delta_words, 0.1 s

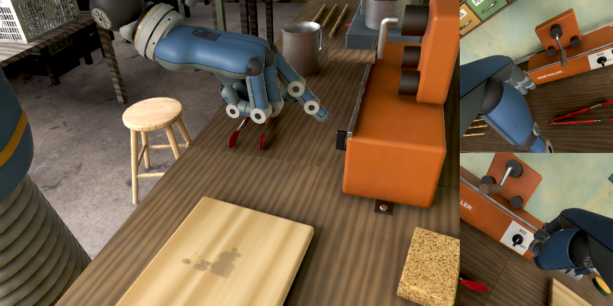R 31 352 572, 31 94 -14, 88 -34 -32, 0, tips 56 124 152, 49 169 198, 9 64 103, -18 60 95. L -10 194 875, 0 100 0, -100 0 2, 154, tips 26 17 196, 37 -167 198, 7 -168 200, -22 -169 194. Camera 461, -5 57 82, 100 9 0

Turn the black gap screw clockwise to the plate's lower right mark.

R right 11 down 29 away 42 cw 1 tipright 2t500501499i501506497m500500500r500500500 L right 0
